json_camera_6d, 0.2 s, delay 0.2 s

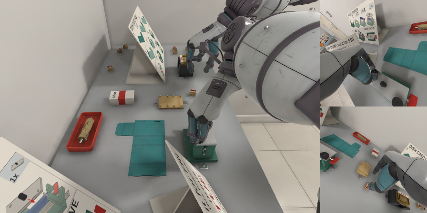R 149 -146 715, 1 78 63, -100 0 1, 19, tips 21 30 153, 23 85 155, 8 54 93. L 107 74 499, 1 77 63, 60 -51 62, 6, tips 21 -40 153, 23 -78 154, 9 -54 83. Camera 482, -1 -78 -63
{"right": {"position": [0.149, -0.146, 0.715], "rotation": [-0.004, 0.630, -0.777, -1.000, 0.001, 0.007], "gripper": 0.019, "thumb": [0.021, 0.030, 0.153], "index": [0.023, 0.085, 0.155], "middle": [0.008, 0.054, 0.093]}, "left": {"position": [0.107, 0.074, 0.499], "rotation": [-0.804, -0.374, 0.463, 0.595, -0.512, 0.619], "gripper": 0.006, "thumb": [0.021, -0.040, 0.153], "index": [0.023, -0.078, 0.154], "middle": [0.009, -0.054, 0.083]}}

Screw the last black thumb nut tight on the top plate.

{"right": {"position": [0.150, -0.146, 0.716], "rotation": [-0.005, 0.630, -0.777, -1.000, 0.002, 0.007], "gripper": 0.019, "thumb": [0.021, 0.031, 0.153], "index": [0.023, 0.085, 0.155], "middle": [0.009, 0.054, 0.092]}, "left": {"position": [0.108, 0.075, 0.500], "rotation": [-0.583, -0.509, 0.633, 0.813, -0.373, 0.448], "gripper": 0.000, "thumb": [0.024, -0.062, 0.146], "index": [0.027, -0.057, 0.147], "middle": [0.009, -0.055, 0.079]}}
